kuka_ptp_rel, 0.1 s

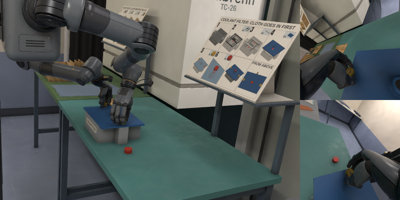R joints 75 25 -97 92 99 -95 -142, 413 -48 905, 0 -1 -100, -72 -70 0, 30, tips 17 23 124, 26 70 125, 6 70 125, -15 71 121. L joints -1 37 -50 121 -15 -97 98, 410 189 903, 0 0 -100, -71 -70 0, 31, tips 17 -23 123, 26 -71 125, 6 -70 124, -15 -70 121. Torso joints 787. Base. Camera -104 -1200 1366, 46 84 -28, 89 -45 10

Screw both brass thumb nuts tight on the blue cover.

R: PTP_REL {A1 0.00, A2 0.06, A3 -0.01, A4 0.07, A5 -0.01, A6 0.03, A7 0.00}
R: GRIP(21.3)
R: SET_thumb({thumb_x 0.0, thumb_y 3.3, thumb_z 0.0})
R: SET_index({index_x -0.2, index_y -2.2, index_z 0.0})
R: SET_middle({middle_x 0.0, middle_y -2.8, middle_z 0.0})
R: SET_ring({ring_x 0.2, ring_y -2.3, ring_z 0.0})
L: PTP_REL {A1 0.02, A2 -0.04, A3 -0.03, A4 0.00, A5 -0.04, A6 -0.05, A7 0.00}
L: GRIP(24.8)
L: SET_thumb({thumb_x 0.0, thumb_y -1.4, thumb_z 0.0})
L: SET_index({index_x -0.2, index_y 2.0, index_z 0.0})
L: SET_middle({middle_x 0.0, middle_y 2.4, middle_z 0.3})
L: SET_ring({ring_x 0.2, ring_y 2.6, ring_z 0.0})
